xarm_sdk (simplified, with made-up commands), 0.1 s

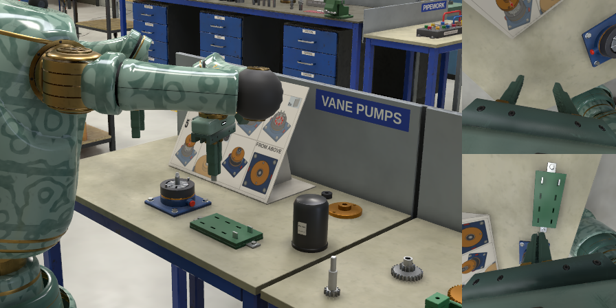R 451 -133 127, 0 0 -100, -86 -51 0, 2. L 428 221 131, 0 0 -100, -55 -84 0, 60. Base. Camera -284 -1441 659, 48 82 -31, 86 -51 0
right.set_servo_cartesian([450.8, -132.5, 127.2, -180.0, -0.3, -59.5])
right.set_gripper_position(18)
left.set_servo_cartesian([427.8, 220.9, 131.0, 179.8, 0.0, -33.2])
left.set_gripper_position(461)
base.move(0.0, 0.0, 0.0)

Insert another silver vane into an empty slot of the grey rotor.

right.set_servo_cartesian([438.7, -83.2, 131.7, -180.0, -0.3, -52.5])
right.set_gripper_position(3)
left.set_servo_cartesian([427.9, 221.0, 131.0, 179.8, 0.0, -33.2])
base.move(0.0, -0.1, 0.0)
